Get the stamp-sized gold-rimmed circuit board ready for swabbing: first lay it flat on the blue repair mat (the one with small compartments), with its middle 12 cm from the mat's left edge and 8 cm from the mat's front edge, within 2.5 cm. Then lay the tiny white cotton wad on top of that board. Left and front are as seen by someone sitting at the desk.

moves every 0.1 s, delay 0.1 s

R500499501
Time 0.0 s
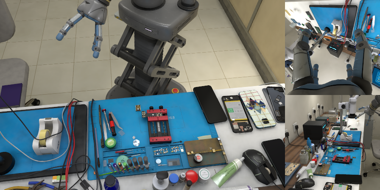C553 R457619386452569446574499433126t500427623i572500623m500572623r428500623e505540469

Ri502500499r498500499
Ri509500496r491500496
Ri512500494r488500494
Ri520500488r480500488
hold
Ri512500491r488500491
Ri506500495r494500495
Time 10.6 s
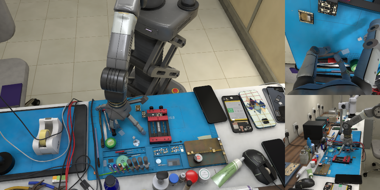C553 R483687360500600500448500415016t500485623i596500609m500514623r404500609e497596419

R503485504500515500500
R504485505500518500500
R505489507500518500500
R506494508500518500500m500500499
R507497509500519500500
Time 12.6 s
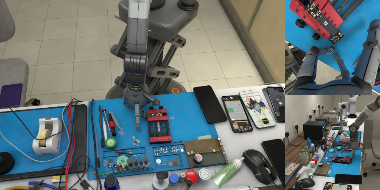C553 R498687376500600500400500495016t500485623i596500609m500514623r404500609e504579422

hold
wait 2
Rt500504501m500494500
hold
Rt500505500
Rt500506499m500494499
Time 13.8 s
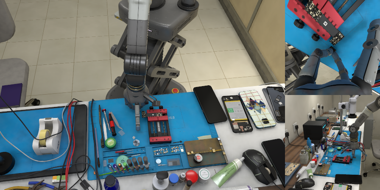C553 R498687376500600500400500495000t500493622i596500609m500505622r404500609e504580422

Ri495500504r505500504
Ri495500504r505500504
Ri495500504r505500504
Rt500502499i494500504m500497498r506500504
R500497502i494500504r506500504
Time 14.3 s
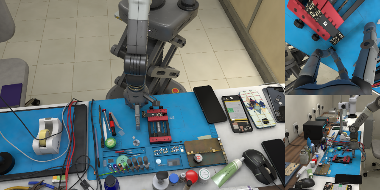C553 R498687376500600500400500495000t500494622i588500615m500504622r412500615e504580422

R500494502i497500502r503500502
R500490501
R500487501i501500499r499500499
R500485501t500502499m500497499
R499482501i502500499r498500499
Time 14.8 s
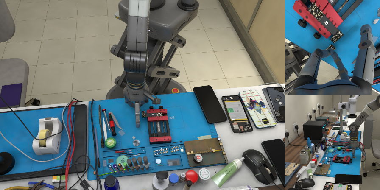C553 R498683376500600500400500495000t500494622i585500617m500504622r415500617e504576424

R499485501
R500492501m500496498
hold
hold
hold
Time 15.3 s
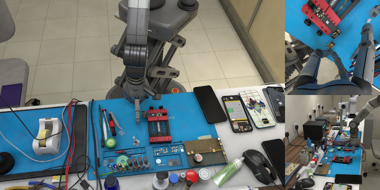C553 R498679376500600500400500495000t500494622i587500616m500504622r413500616e504574425

R500505504497499500500t500501499i501500499m500498498r499500499
R501511506494498499500t500497500i505500496m500503500r495500496
R501513505494498499500t500493501i508500493m500509501r492500493
R500511504495499500500t500492501i509500493m500510501r491500493
R500509503497499500500
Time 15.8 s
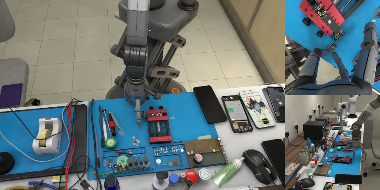C553 R498684377500600492400500493009t500488623i593500611m500510622r407500611e504574425

R500507502
R500505502
R500503501
R500501501
hold
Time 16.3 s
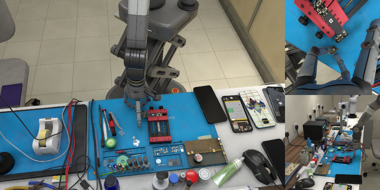C553 R498687378500600491400500492016t500485623i597500608m500514623r403500608e504576424

R500499501
hold
Rt500505500m500496500
hold
Rt500505500m500495500
Rt500505500m500495500
Rt500505500m500495500
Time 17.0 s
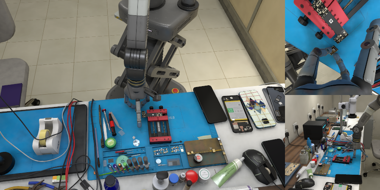C553 R498687378500600491400500492007t500490623i597500608m500511623r403500608e504576424

Rt500505500m500495500
Rt500505499m500495500
Rt500503499m500498499
Rt500506496i498500502m500493496r502500502
Rt500507496i495500504m500492495r505500504
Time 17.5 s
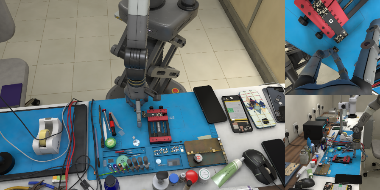C553 R498687378500600491400500492000t500494624i596500608m500505623r404500608e504576424

Ri494500505r506500505
Ri494500505r506500505
Ri495500504r505500504
Ri495500504r505500504
Ri497500502r503500502
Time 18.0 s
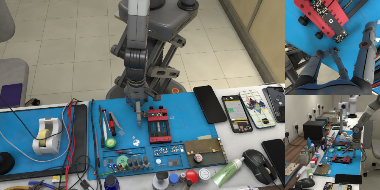C553 R498687378500600491400500492000t500495623i590500614m500505622r410500614e504576424

R500498501
R500495501
R500492501
R500489501
R500486501
